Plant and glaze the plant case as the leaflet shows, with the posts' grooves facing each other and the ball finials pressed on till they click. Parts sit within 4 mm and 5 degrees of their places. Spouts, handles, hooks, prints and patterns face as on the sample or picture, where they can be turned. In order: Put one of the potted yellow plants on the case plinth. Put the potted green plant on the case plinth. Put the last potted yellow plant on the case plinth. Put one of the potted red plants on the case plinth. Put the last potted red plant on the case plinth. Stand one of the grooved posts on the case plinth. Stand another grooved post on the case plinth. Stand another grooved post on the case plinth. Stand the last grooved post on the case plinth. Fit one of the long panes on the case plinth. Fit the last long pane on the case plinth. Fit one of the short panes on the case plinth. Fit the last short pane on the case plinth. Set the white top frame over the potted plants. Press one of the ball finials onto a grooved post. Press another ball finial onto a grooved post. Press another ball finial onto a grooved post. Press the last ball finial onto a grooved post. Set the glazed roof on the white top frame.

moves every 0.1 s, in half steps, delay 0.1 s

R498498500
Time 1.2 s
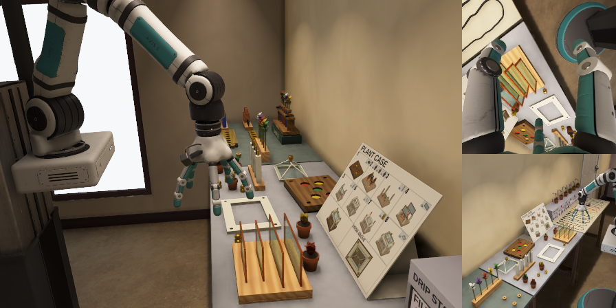C517 R486583446500600500484500599158t500410647i585472647m553573647r447573647l415472647e412458476

B502502500
B509506500
B518513500
B528519500
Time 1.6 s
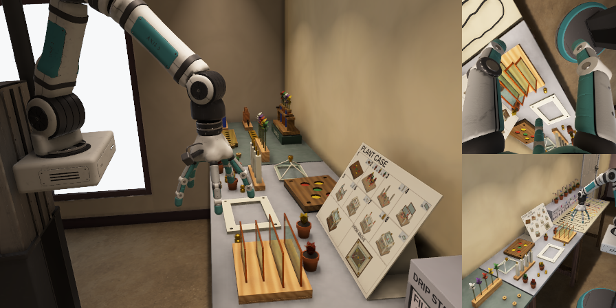C517 R488583448500600500484500599158t500410647i585472647m553573647r447573647l415472647e413458478

B535525500
B542529500
B546532500
B549534500
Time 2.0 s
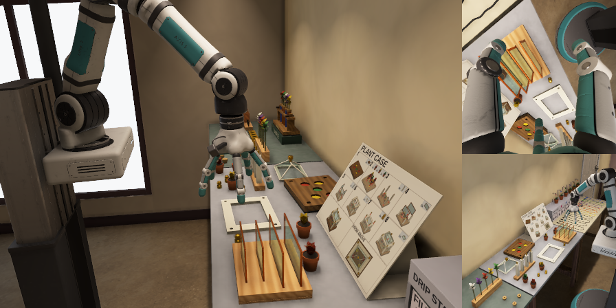C517 R502583462500600500484500599158t500410647i585472647m553573647r447573647l415472647e426458490

B551536500
B551536500
B549534500
B545532500
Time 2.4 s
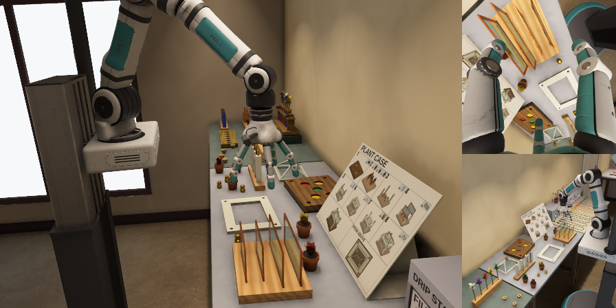C517 R522583480500600500484500599158t500410647i585472647m553573647r447573647l415472647e445458508

B540528500
B534524500
B527518500
B518512500
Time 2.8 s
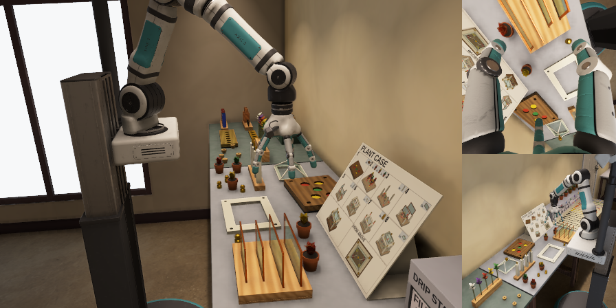C517 R535583493500600500484500599158t500410647i585472647m553573647r447573647l415472647e460458523

B508506500
hold
hold
hold
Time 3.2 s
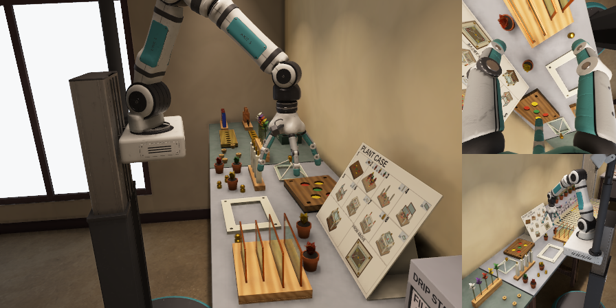C517 R538583497500600500484500599158t500410647i585472647m553573647r447573647l415472647e464458527

hold
hold
hold
hold
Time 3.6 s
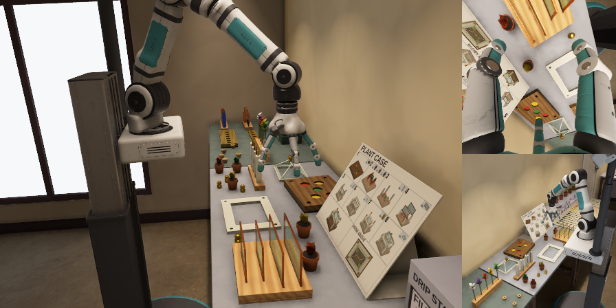C517 R539583497500600500484500599158t500410647i585472647m553573647r447573647l415472647e465458527

Rt500501500i499500500l501500500
R498502500t500504500i496501500m498497500r502497500l504501500
R500506500t500507500i493502500m496494500r504494500l507502500
R502510500t500510500i491503500m494492500r506492500l509503500
R504512499t500510500i490503500m494491500r506491500l510503500
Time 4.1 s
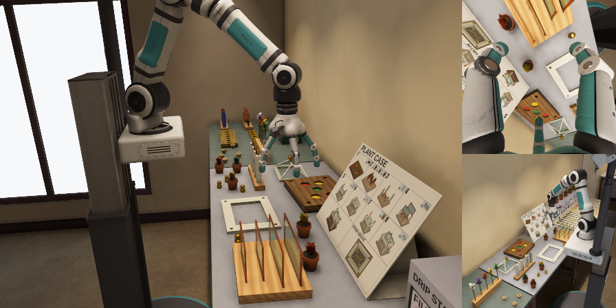C517 R539584497500600500484500599153t500416647i580474647m550568647r450568647l420474647e465458527

R504514499t500508500i490503500m494491500r506491500l510503500
R506516499t500506500i490504500m494491500r506491500l510504500
R506520501t500505500i490504500m493491500r507491500l510504500
R506522501t500506500i490504500m493491500r507491500l510504500
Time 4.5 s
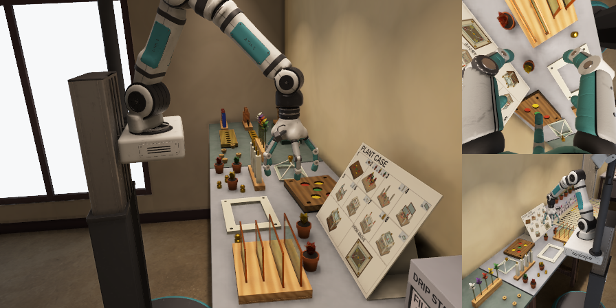C517 R541588497500600500484500599128t500426647i568478647m542557647r458557647l432478647e468459526

R508524500t500507500i490503500m493491500r507491500l510503500
R508524500t500508500i489503500m494491500r506491500l511503500
R506526499t500508500i489503500m493491500r507491500l511503500
R506526499t500508500i489503500m493491500r507491500l511503500
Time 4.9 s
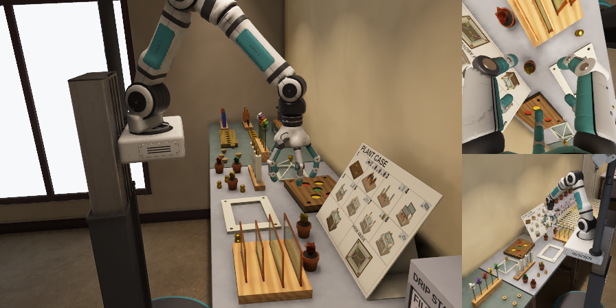C517 R543594497500600500484500599105t500435647i555482647m534547647r466547647l445482647e472462525

R508528500t500509500i489504500m493491500r507491500l511504500
R508526500t500509500i489504500m493490500r507490500l511504500
R508526500t500509500i489504500m493490500r507490500l511504500
R508526500t500510500i494502500m497495500r503495500l506502500
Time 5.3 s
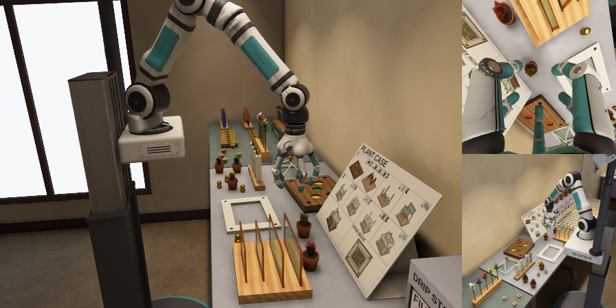C517 R545600497500600500484500599079t500446647i543486647m526536647r474536647l457486647e477465523

R508526502t500510500i494502500m497496500r503496500l506502500
R508526502t500511500
R508526500t500506500
R508526500t500506500
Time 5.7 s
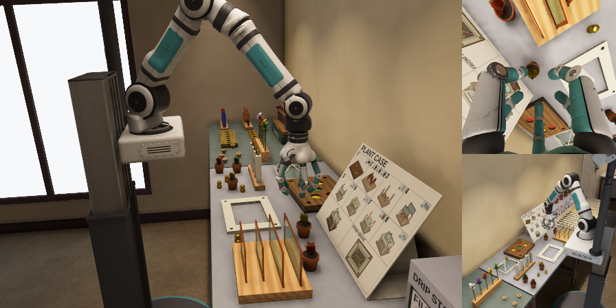C517 R547606497500600500484500599063t500458647i536488647m523531647r477531647l464488647e481468522

R508526502t500504498i495502498m497495498r503495498l505502498
R508526502t500503500i500500499m500499500r500499500l500500499
R508526500t500501500i501500500l499500500
R508526500
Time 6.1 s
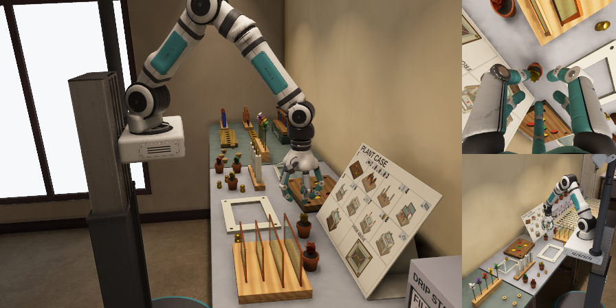C517 R549612498500600500484500599056t500463646i533489646m521528646r479528646l467489646e486472521

R506524501r500501500
R506522501m500501500
R506518499
R504516499
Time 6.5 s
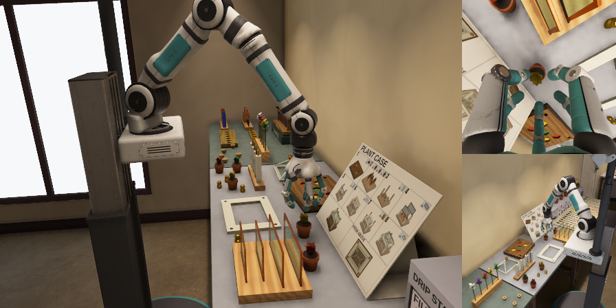C517 R551617498500600500484500599058t500463647i535489647m522530647r478530647l465489647e490476520

R504512501
R504510501
R502508500
R500506500
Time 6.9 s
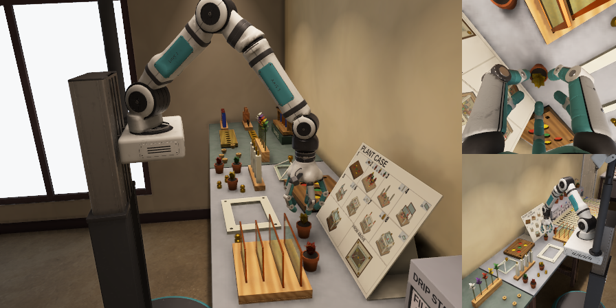C517 R553620498500600500484500599058t500463647i535489647m522530647r479530647l465489647e492478519

R500502500
R498500500
hold
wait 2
R498512500500500498500
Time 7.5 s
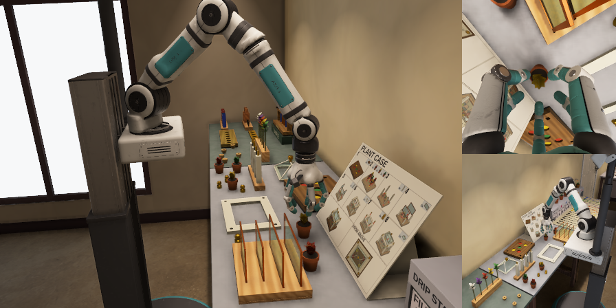C517 R553621498500600500484500599058t500463647i535489647m522530647r479530647l465489647e493479519

R498534500
R498552500
R498560500
R498552501
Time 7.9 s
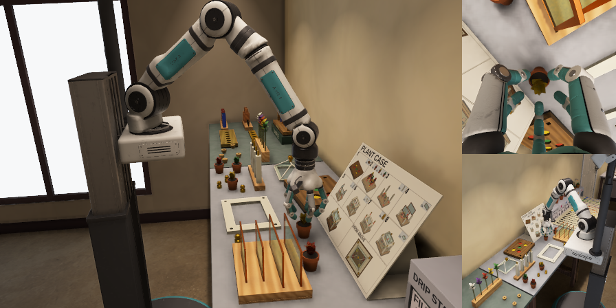C517 R553628498500600500484500599058t500463647i535489647m522530647r479530647l465489647e496483518

R498538501t500501500i499500500m499499500r500499500l501500500
R498520500t500504500i496501500m497496500r503496500l504501500
Rt500505500i495501500m497495500l505501500
Rt500505500i495501500m497495500r503496500l505501500
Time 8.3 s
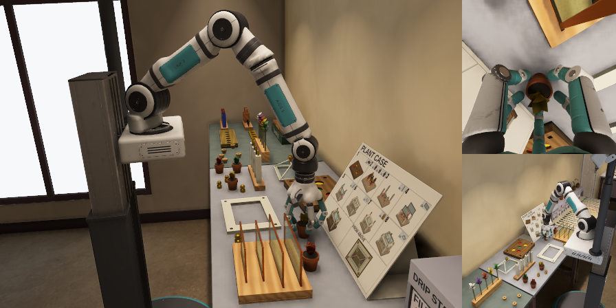C517 R553637498500600500484500599056t500464647i534489647m521529647r479529647l466489647e500489516

Rt500505500i495502500m497495500r503496500l505502500
R498498501t500505500i495502500m496495500r503496500l505502500
Rt500505500i495502500m496495500r503496500l505502500
Rt500502499i498501499m498497498r502498499l502501499
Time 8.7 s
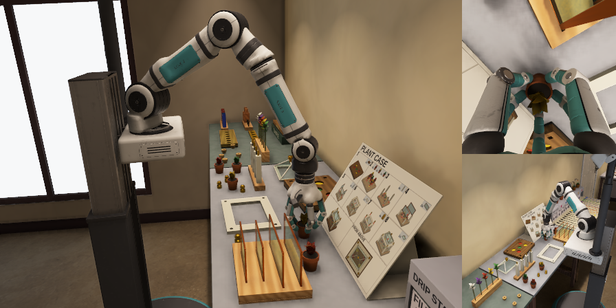C517 R553637498501600500484500599044t500470647i529491647m518524647r482524647l471491647e500489516

Rt500508496i489503495m492490494r507491495l511503495
Rt500514493i481506490m488483489r512484490l519506490
Rt500517492i478507488m485480487r514481488l523507488
R499478504
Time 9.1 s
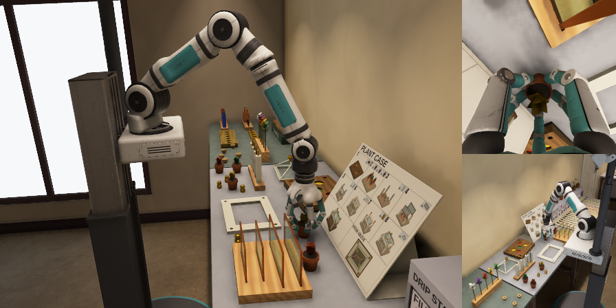C517 R553637498500600500484500599041t500471646i527491646m517522646r483523646l472491646e500489516

R502452509m486481488
R511436533
R522436563
R534444586
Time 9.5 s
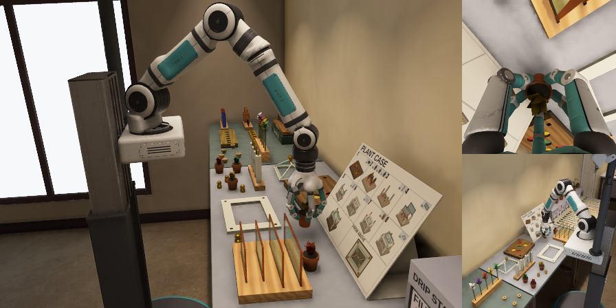C517 R555627503501600500485500599041t500471646i527491646m517522646r483523646l473491646e497483519

R538452595
R537460599
R537466599
R539482597
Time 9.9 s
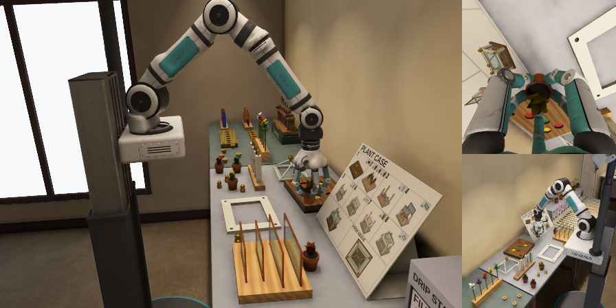C517 R563618523500600500484500599041t500471646i527491646m517522646r483523646l473491646e495479531

R539504597
R538526595
R536538593
R530536577
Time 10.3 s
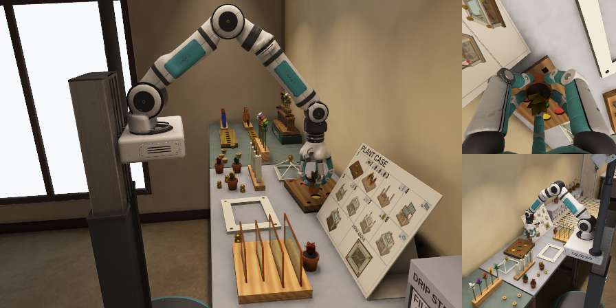C517 R570619542500600500485500599041t500471646i527491646m517522646r483523646l473491646e500483541

R520528556
R509516531
R504506511
R500498500
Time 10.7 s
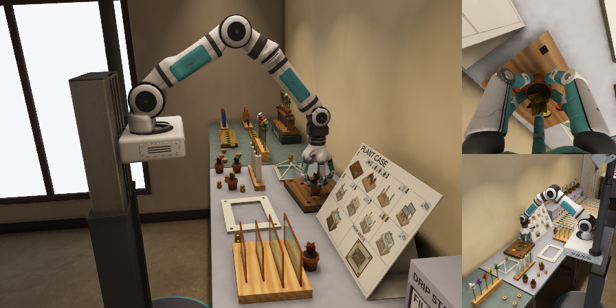C517 R575626555500600500485500599040t500471646i527491646m517522646r483523646l473491646e504490548

hold
hold
R499508498
R499520498
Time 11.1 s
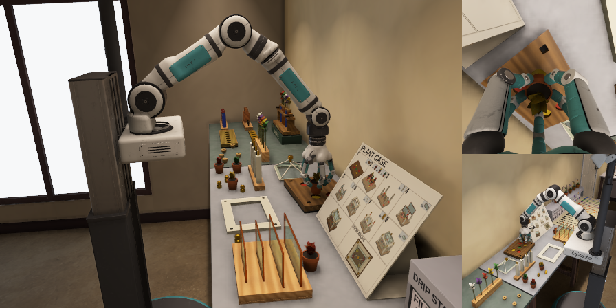C517 R576626555501600500484500599040t500471646i527491646m517522646r483523646l473491646e504490548

R499526498
R499522498
R499512498
hold
